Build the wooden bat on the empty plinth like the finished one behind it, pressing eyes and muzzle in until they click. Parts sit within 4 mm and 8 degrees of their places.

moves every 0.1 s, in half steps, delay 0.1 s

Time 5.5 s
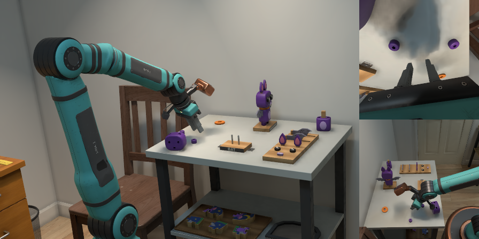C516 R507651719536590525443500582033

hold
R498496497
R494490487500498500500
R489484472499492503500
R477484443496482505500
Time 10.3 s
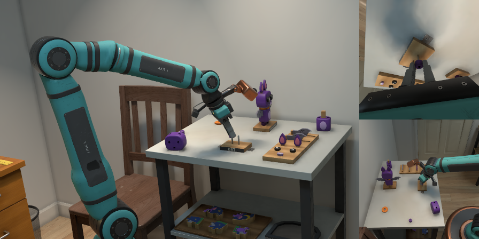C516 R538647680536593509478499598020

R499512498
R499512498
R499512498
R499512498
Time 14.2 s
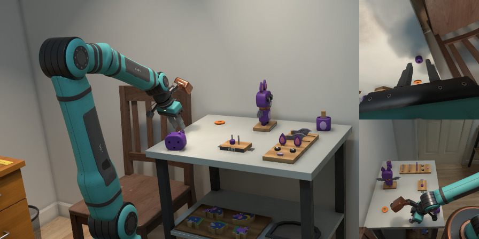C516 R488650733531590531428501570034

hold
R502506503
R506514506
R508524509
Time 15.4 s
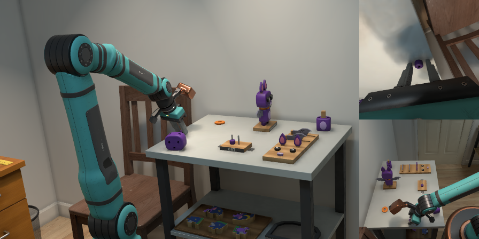C516 R490657735531590531428500570034

hold
hold
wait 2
R501484497
R504468492500502500500
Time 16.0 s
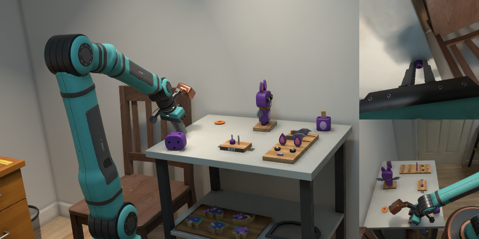C516 R490657735531590531428500570020

R521444477502508499500
R540430455500516500500
R562428433500530500500
R573434418500544500500
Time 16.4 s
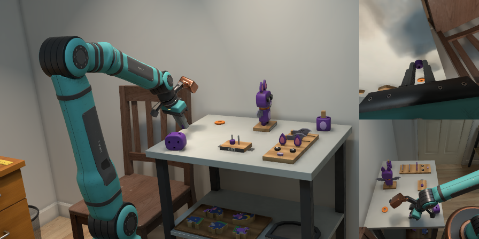C516 R494648731532590530432500573020

R581446411500554500500
R584454406499558498500
R587462402499558498500
R588468401499558498500
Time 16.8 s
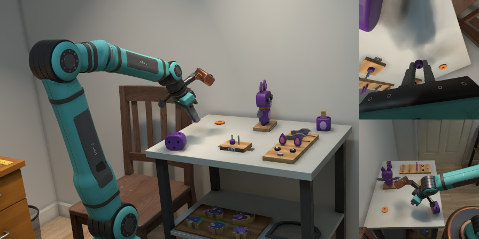C516 R508639716539590519457499590020

R588474401499558498500
R588478401497560499500
R589486399497560499500
R588492397497560499500
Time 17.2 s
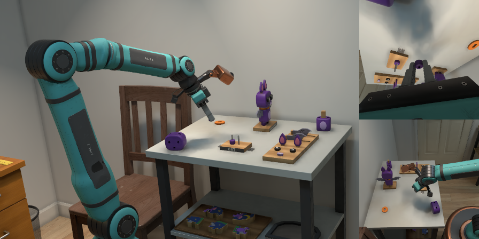C516 R523634699543590505490499600020

R586500398496556498500
R582510403496550498500
R570524418497538499500
R555534435499524498500
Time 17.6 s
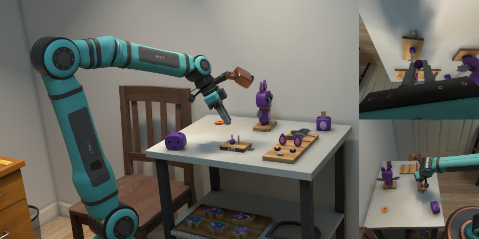C516 R538635683542590491522500598020

R535536458499514498500
R518532476
R506520491
hold
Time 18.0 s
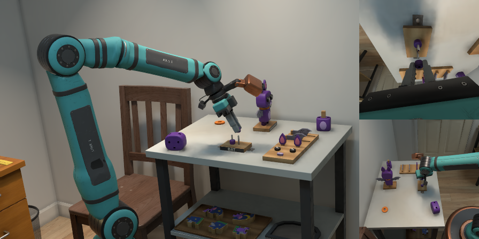C516 R544641676542590487530500595020

R499500498
R499498498
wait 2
R499502498
R500508500501500502500
R500512500
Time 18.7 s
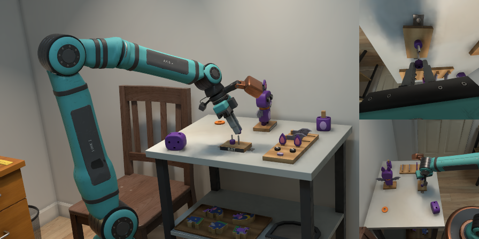C516 R544642676542590487530500595020

R500512500
R497512499
R497512499
R499514498
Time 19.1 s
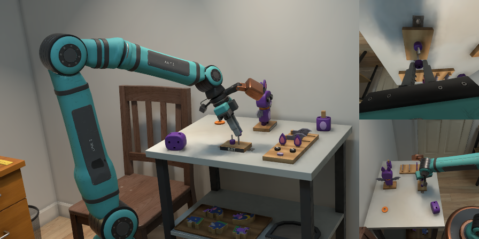C516 R544644676541590487530500595020

R499514498
R499512498
R499512498
R499512498
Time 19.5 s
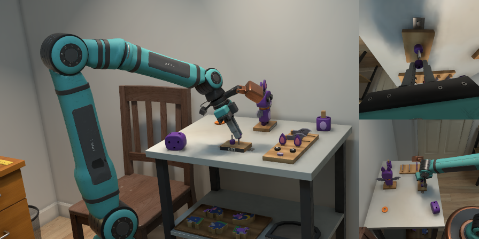C516 R544647676541590487530500595020

R499512498
R499512498
R499512498
R499512498
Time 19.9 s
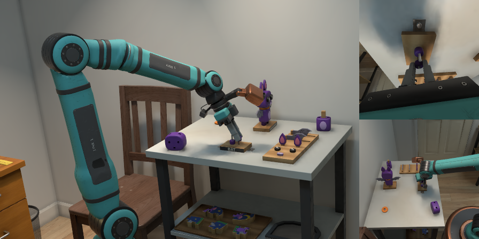C516 R544649676541590487530500595020

R499512498
R499512498
R499512498
R499508498
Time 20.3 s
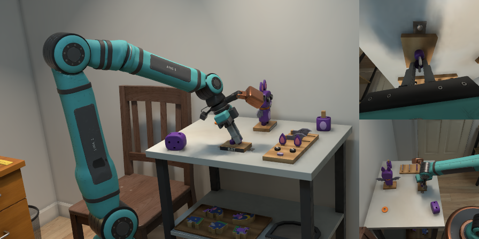C516 R544652676541590487530500595020

hold
hold
R499500498500500500510
R499500498500500500506
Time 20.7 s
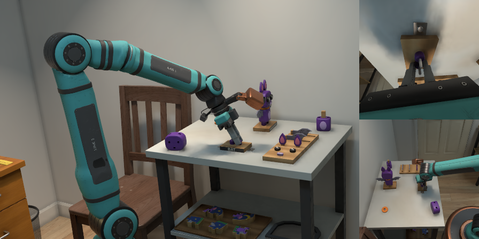C516 R544653676541590487530500595020

hold
hold
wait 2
R493486500
R489472502
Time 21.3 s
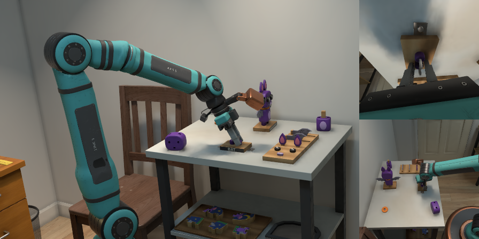C516 R544653676541590487530500595026

R484446505
R490426507
R522416505
R563418504
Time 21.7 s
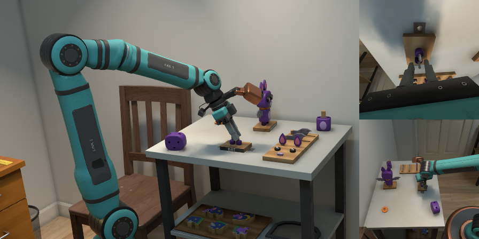C516 R542646677541590487530500595026

R597432506
R612444510500500500497
R617454519
R620462522499500498497
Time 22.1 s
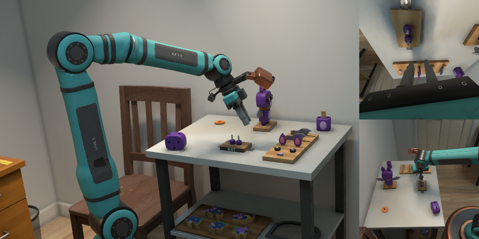C516 R555634678541590487530500595026

R620470529
R620474534
R618478542499502496500
R617482547498504494500
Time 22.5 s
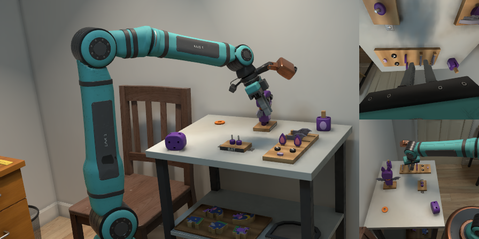C516 R576628683541590487530501595023

R613486552500504493500
R613492555498504494500
R611496559500504493500
R608502563497506492500
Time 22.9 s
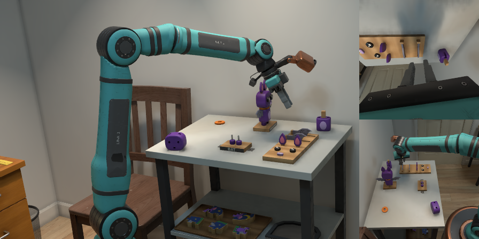C516 R596626691543589485532500595023

R605510565499506491500
R599518564
R584526552499502496500
R567530537499502496500
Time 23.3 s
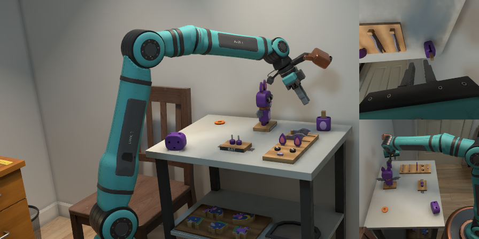C516 R615628703545587483535500594023

R545528521
R530524509
hold
hold
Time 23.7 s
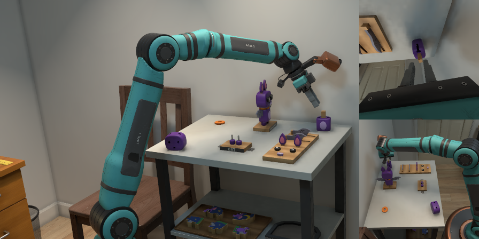C516 R625633708547587482536500593023

R499498498
hold
hold
R503508498
R509520496
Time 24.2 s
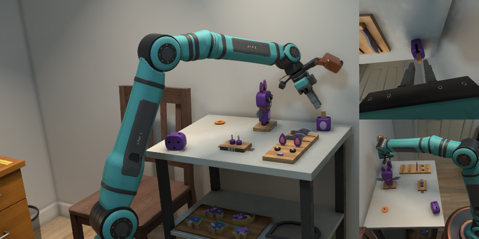C516 R626634708547587482536500593023

R517534493
R521540491
R518534491
R512526492
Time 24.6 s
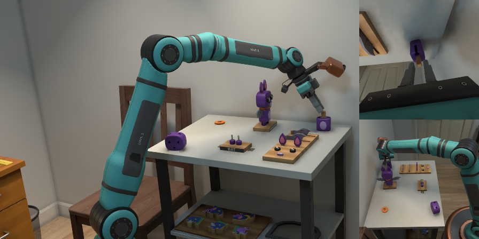C516 R629639707547587482536500593023

R507512496
hold
hold
R497496499500500500477
